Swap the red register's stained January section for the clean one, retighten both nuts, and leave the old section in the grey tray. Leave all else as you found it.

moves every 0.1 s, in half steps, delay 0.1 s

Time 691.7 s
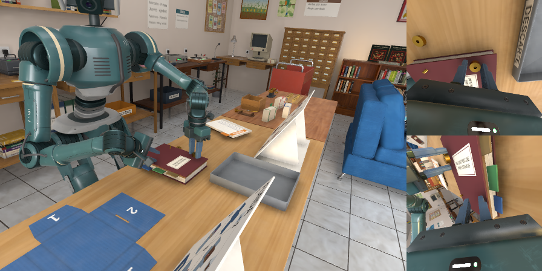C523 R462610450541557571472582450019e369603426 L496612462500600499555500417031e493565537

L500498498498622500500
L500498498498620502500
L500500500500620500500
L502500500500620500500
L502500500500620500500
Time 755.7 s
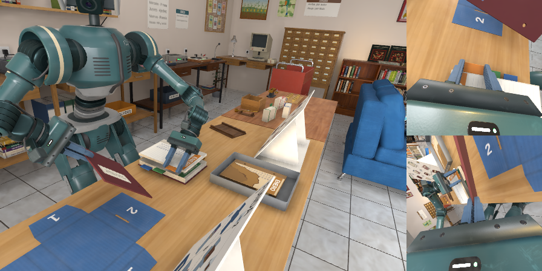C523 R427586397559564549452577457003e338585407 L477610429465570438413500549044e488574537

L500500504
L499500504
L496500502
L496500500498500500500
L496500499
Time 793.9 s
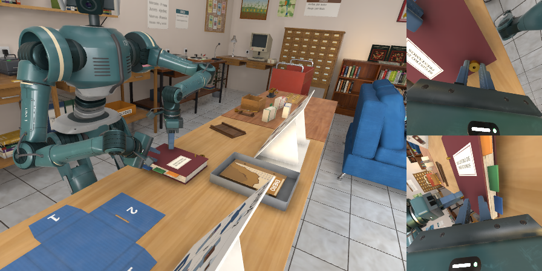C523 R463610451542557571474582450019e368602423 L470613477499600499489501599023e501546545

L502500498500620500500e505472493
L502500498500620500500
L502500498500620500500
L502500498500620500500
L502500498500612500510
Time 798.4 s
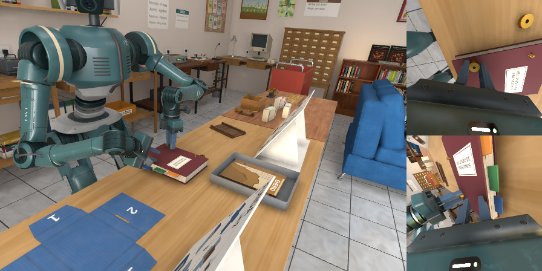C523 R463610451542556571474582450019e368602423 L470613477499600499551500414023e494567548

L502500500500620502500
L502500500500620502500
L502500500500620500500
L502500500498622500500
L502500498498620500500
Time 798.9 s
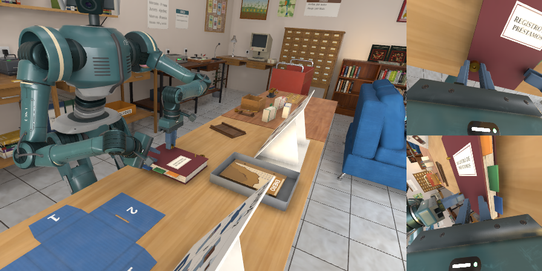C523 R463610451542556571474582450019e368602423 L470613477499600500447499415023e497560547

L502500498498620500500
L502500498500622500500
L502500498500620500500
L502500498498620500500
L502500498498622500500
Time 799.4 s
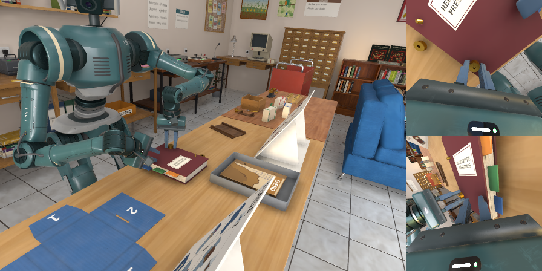C523 R463610451542556571474582450019e368602423 L470613477499600500401499511023e500553546

L502500500500620500500
L502500500500620500500
L502500500500620500500
L502498498500620500500e507472493
L502498498500622500500
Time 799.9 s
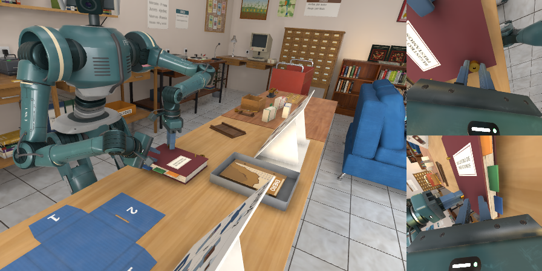C523 R463610451542556571474583450019e368602423 L470613477499600499467500594023e501548545

L502498498500620500500
L502498498500620500500
L504498498500620500500
L504498498500620500500
L504498498500620500500
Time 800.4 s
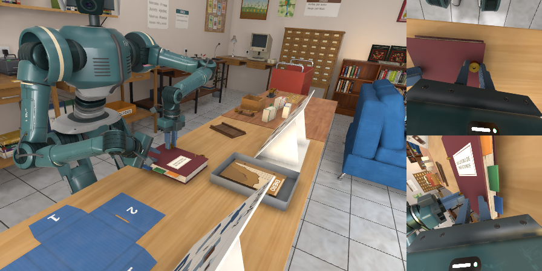C523 R463610451542557571474582450019e368602423 L470613477499600500571501571023e502542543

L502498498500612500510
L502498498498572500508
L502498498498526500500
L500502500500504500500
L502502500500492500500
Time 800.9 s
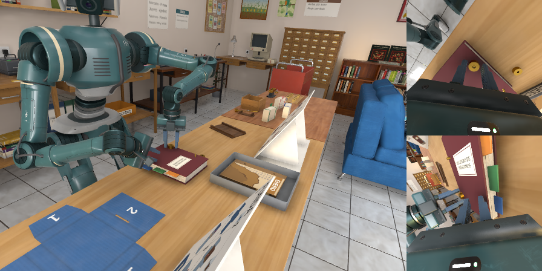C523 R463610451542556571474582450019e368602423 L470613477499600499600501502033e503539543

L500500500500452500500
L500500500500410500500
L500502500500390500500e498510502
L502500500500386500500
L500500500500384500500
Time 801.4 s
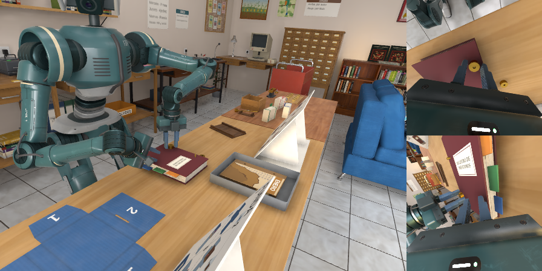C523 R463610451542557571474582450019e368602423 L470613477499600499584501554031e502541543

L500502500500386502500
L500500500500384500500
L500500500500386500500
L500500500500386500500
L500502500500386500500
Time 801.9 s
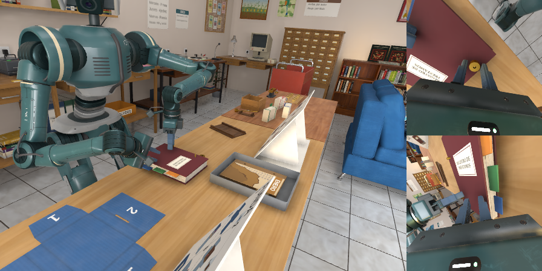C523 R463610451542556571474582450019e368602423 L470613477499600499493501600031e501546545

L500502500500386500500
L500500500500384500500e496516502
L500500500500384500500
L500500498500386500500
L500502500500386500500
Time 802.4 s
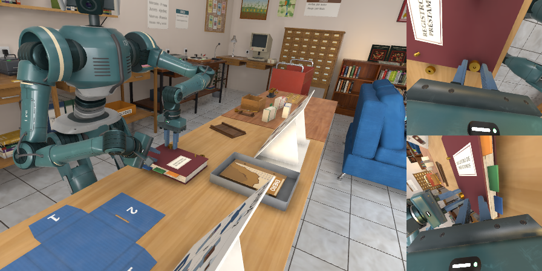C523 R463610451542556571474583450019e368602423 L470613477499600499409500541031e500551546

L500502500500386500500
L500500500500386500500
L500500500502386500500
L500500500502384500500
L500502498500386500500e492520501
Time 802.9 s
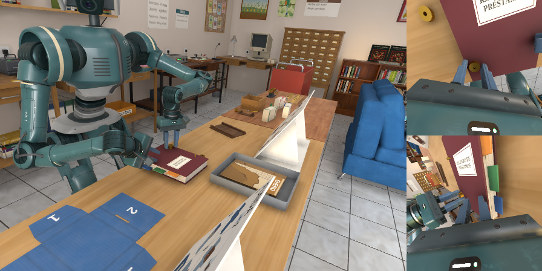C523 R463610451542556571474582450019e368602423 L470613477499600499420499440031e498558547

L500502500500386500500
L500500500502386500500
L500500500502384500500
L500500500500388498500
L500500500500388498500
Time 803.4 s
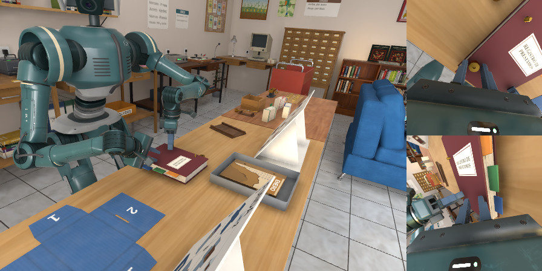C523 R463610451542556571474582450019e368602423 L470613477499600500515500401031e495564548

L500502500502392500469
L500502500502432500500
L500500500500476500500
hold
hold
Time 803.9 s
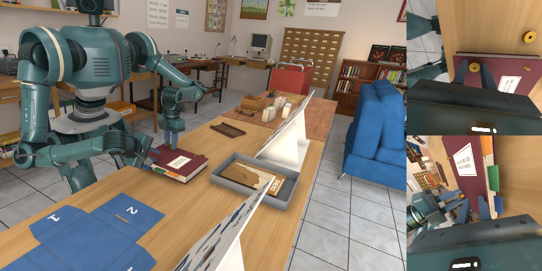C523 R463610451542556571474582450019e368602423 L470613477499600499577500436031e492570548

hold
hold
hold
L500502500500510500500
L500502500500550500500
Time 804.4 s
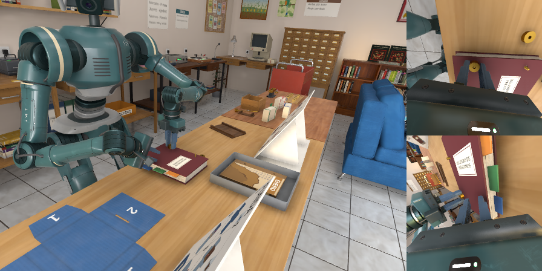C523 R463610451542556571474583450019e368602423 L470613477499600499577500436023e492570548

L500502500500594502500
L500502500500614502500
L500502500500618500500
L500500500500618500500
L500500500500620502500
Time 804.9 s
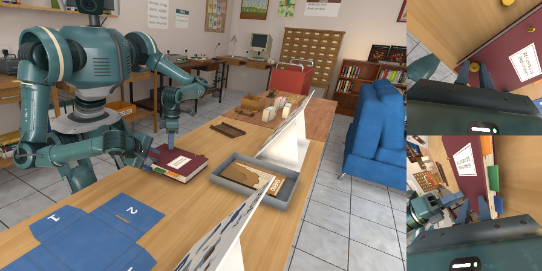C523 R463610451542556571474582450019e368602423 L470613477499600499508499400023e495564548

L500500500500618502500e514468496
L500500500500618500500
L500500500500618500500
L502500500500620500500
L502500500500620502500
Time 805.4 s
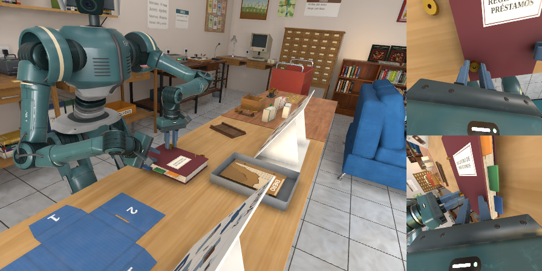C523 R463610451542556571474583450019e368602423 L470613477499600500415499448023e499556547

L502500500500618502500
L502500500500620502500
L502500498500620502500
L502500498500618502500
L502500498500618502500
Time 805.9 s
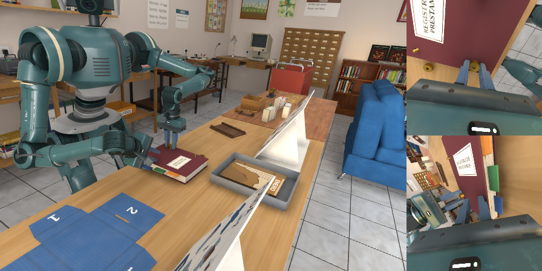C523 R463610451542556571474583450019e368602423 L470613477500600500416500554023e500551545

L502500498500618502500
L502500498500618502500e505474493
L502500498500618500500
L502498498500614500500
L502498498500596500500
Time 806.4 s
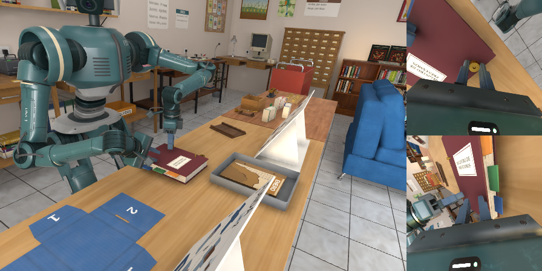C523 R463610451542557571474582450019e368602423 L470613477499600500510501599023e502544544

L502498498500574500500
L502498498500542500500
hold
hold
L502498498500540500500
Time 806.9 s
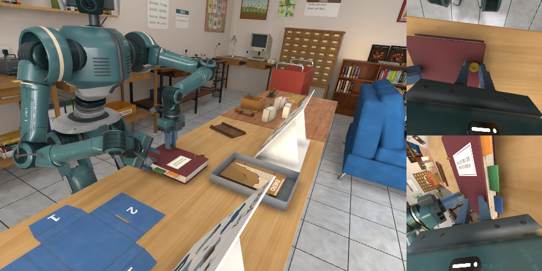C523 R463610451542557571474582450019e368602423 L470613477499600500561501580023e502542543

L502498498500578500500
L502498498498592500500
L502498498500592500500
L500498500500594500500
L502498500500590500500
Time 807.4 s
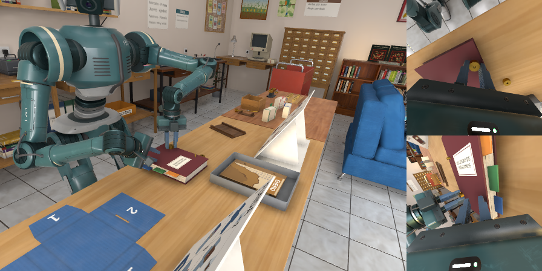C523 R463610451542556571474582450019e368602423 L470613477499600499596501530023e502540543

L502498502500572500500
L502498502500544500500
L502498500500522500500
hold
hold
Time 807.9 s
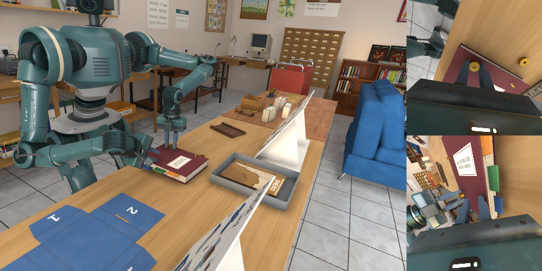C523 R463610451542556571474583450019e368602423 L470613477499600499597501478022e503538542

L502498500500504498514
hold
hold
hold
hold
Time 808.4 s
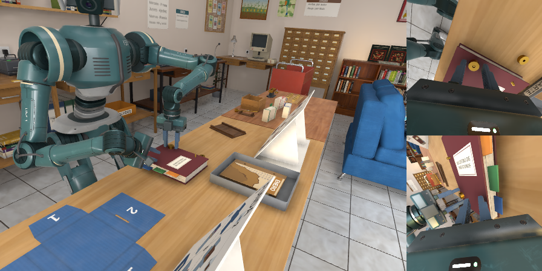C523 R463610451542556571474583450019e368602423 L470613477500600499597500476036e503537542

L500498500
L500492500500498502500
L502486500500492502500
L504482500502482500504
L508482499502460500500
L512486499500440500500e500492504
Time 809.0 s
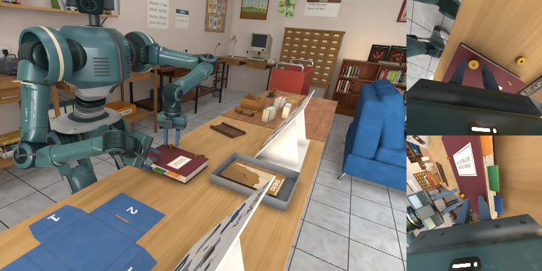C523 R463610451542556571474583450019e368602423 L471610477499600499598501482037e503536543

L518492500500416500500
L522496499500400500500
L524500499500390500500
L524500499500388500500
L524502499500386500500
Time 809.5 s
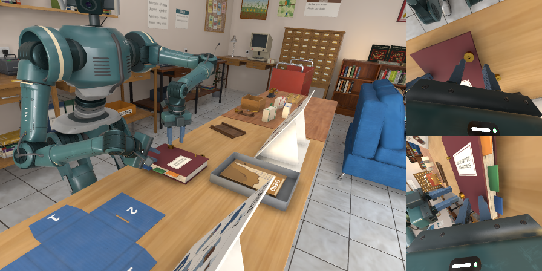C523 R463610451542556571474583450019e368602423 L475608477499600499582501557040e503537545

L524500499500386500500
L524500499500388500500e499506506
L524500499500388500500e501500508
L522500497500390500500e501504508
L524500499500386500500
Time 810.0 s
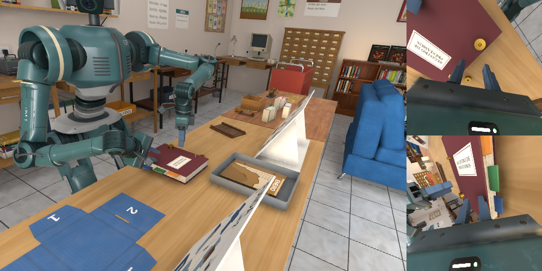C523 R463610451542556571474583450019e368602423 L482608476499600499491501600040e503539548

L524500499500386500500
L524502499500388498500
L524502499502388500500
L522500499500388500500
L524500499500386500500
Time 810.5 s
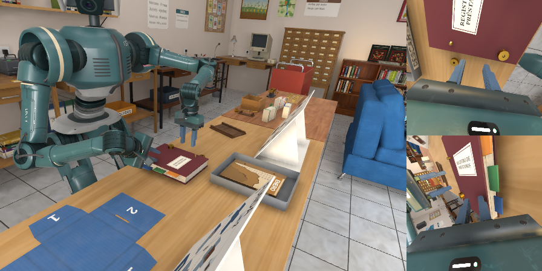C523 R463610451542556571474583450019e368602423 L488608476499600499409500542040e503542549

L524500499500386500500
L524502497500388500500
L522500497500390498500e498504502
L522500499502388500500e498504500
L524500499500388500500e500502498
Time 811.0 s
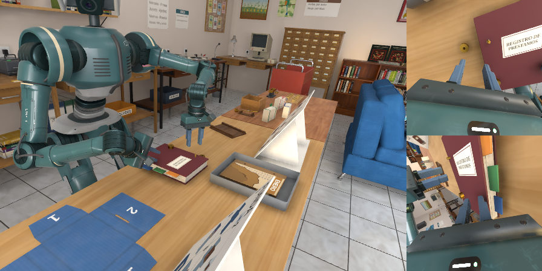C523 R463610451542556571474583450019e368602423 L495608476499600499419499441040e502544550

L524502497500388500500e498510500
L524500499500388500500e498510500
L522502499502390500500e498510498
L520504499502388500500e498510498
L516508498500388498500e498510498
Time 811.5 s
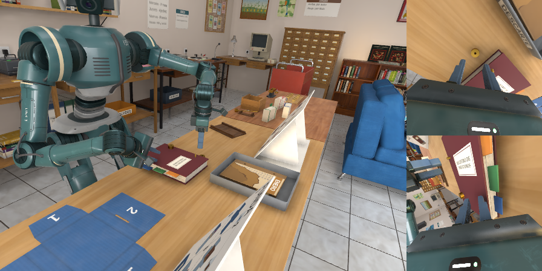C523 R463610451542556571474583450019e368602423 L501608476499600499511499401040e502546550

L512512499500394498500
L508516499500408500500
L504516500500426500500
L502514500500450500500
L500510500500474500500
